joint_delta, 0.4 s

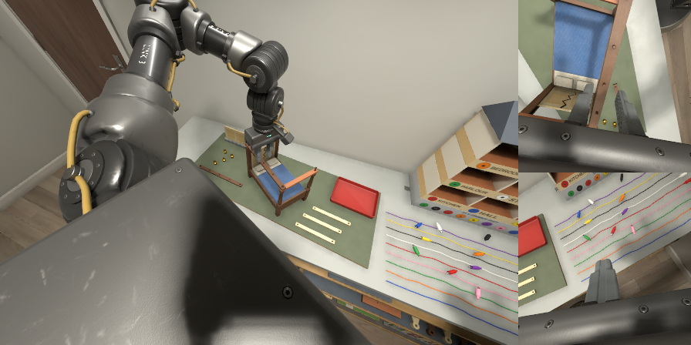R joints 116 55 -125 138 -58 -33 -21, 488 -321 1095, 57 6 -82, 9 -100 -1, 0. L joints 115 53 -121 130 -73 4 -119, 406 347 1066, 0 0 -100, -98 22 0, 32. Torso joints 846. Base. Head 46 53. Camera 102 53 1533, 42 43 -80, 72 -69 0

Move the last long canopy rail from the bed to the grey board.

R500500500500500500500501 L492502500498505492494500 B500500500
